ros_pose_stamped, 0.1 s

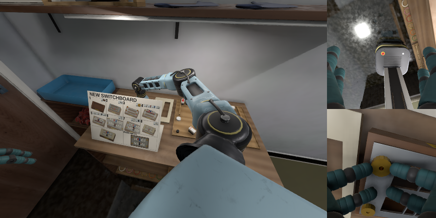R 544 -442 42, 3 -4 -100, 78 62 0, 19, tips 19 -18 109, 19 17 108, -19 14 109, -19 -14 107. L 523 142 271, 0 0 -100, 0 -100 0, 112, tips 19 66 131, 19 -66 131, -19 -66 131, -19 66 131. Base. Head -54 46. Camera 102 -67 625, 40 -57 -72, -81 -58 0
right_pose: {position: {x: 0.5444, y: -0.4417, z: 0.0420}, orientation: {x: 0.435, y: 0.900, z: -0.011, w: 0.020}}
right_gripper: {position: 0.0187}
right_thumb: {thumb_x: 0.0185, thumb_y: -0.0175, thumb_z: 0.1086}
right_index: {index_x: 0.0186, index_y: 0.0173, index_z: 0.1085}
right_middle: {middle_x: -0.0186, middle_y: 0.0136, middle_z: 0.1088}
right_ring: {ring_x: -0.0186, ring_y: -0.0136, ring_z: 0.1071}
left_pose: {position: {x: 0.5228, y: 0.1418, z: 0.2708}, orientation: {x: -1.000, y: 0.000, z: 0.001, w: 0.001}}
left_gripper: {position: 0.1117}
left_thumb: {thumb_x: 0.0186, thumb_y: 0.0661, thumb_z: 0.1310}
left_index: {index_x: 0.0186, index_y: -0.0661, index_z: 0.1310}
left_middle: {middle_x: -0.0186, middle_y: -0.0661, middle_z: 0.1310}
left_ring: {ring_x: -0.0186, ring_y: 0.0661, ring_z: 0.1310}
base: {forward: 0.0000, left: 0.0000, turn_left: 0.000}
head: {pan: -0.949, tilt: 0.799}

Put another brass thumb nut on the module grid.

right_pose: {position: {x: 0.5386, y: -0.4450, z: 0.0409}, orientation: {x: 0.563, y: 0.826, z: -0.013, w: 0.017}}
right_gripper: {position: 0.0040}
right_thumb: {thumb_x: 0.0185, thumb_y: -0.0150, thumb_z: 0.1073}
right_index: {index_x: 0.0186, index_y: 0.0130, index_z: 0.1062}
right_middle: {middle_x: -0.0186, middle_y: 0.0143, middle_z: 0.1081}
right_ring: {ring_x: -0.0186, ring_y: -0.0135, ring_z: 0.1071}
left_pose: {position: {x: 0.5229, y: 0.1417, z: 0.2709}, orientation: {x: -1.000, y: 0.000, z: 0.001, w: 0.001}}
base: {forward: 0.0001, left: 0.0000, turn_left: 0.000}
head: {pan: -0.946, tilt: 0.799}
